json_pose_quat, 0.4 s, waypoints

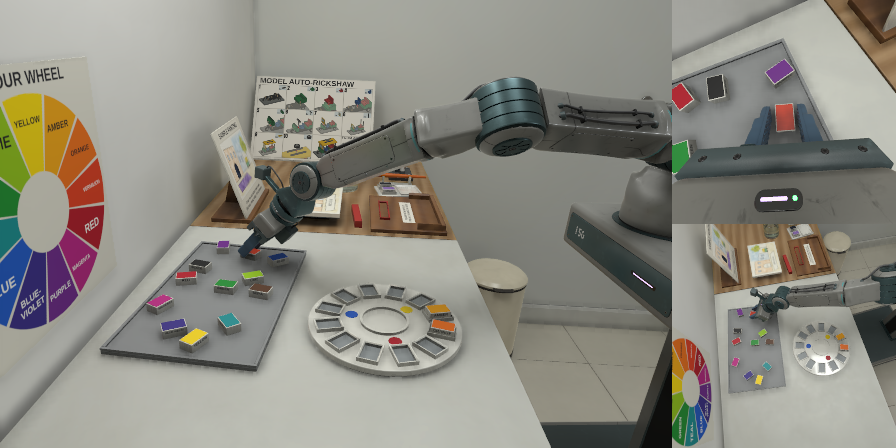R 837 -128 33, 57 -32 -75, -47 -88 1, 34. Base. Camera 721 806 463, -6 -93 -37, -100 5 4
{"arm": {"position": [0.837, -0.128, 0.033], "rotation": [0.091, 0.908, -0.227, 0.339], "gripper": 0.034}, "base": [0.000, 0.000, 0.000]}

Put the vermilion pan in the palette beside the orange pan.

{"arm": {"position": [0.836, -0.127, 0.042], "gripper": 0.020}}
